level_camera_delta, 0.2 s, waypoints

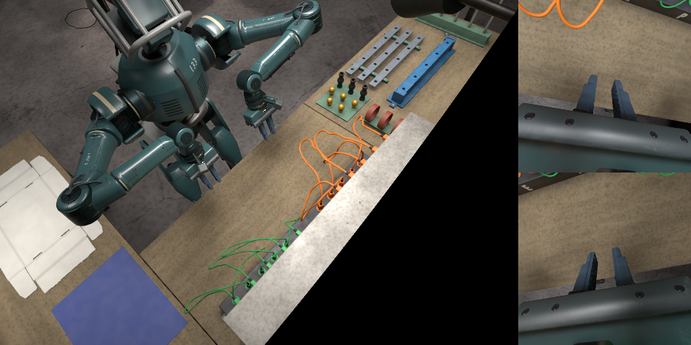R -230 906 498, 26 94 -21, -70 3 -72, 23. L -49 913 682, 23 94 -25, -68 -3 -73, 23. Base. Camera 1134, -8 86 50, 100 9 0

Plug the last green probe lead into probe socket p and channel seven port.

R501505500496499500500 L501498505501501496500 B500500500
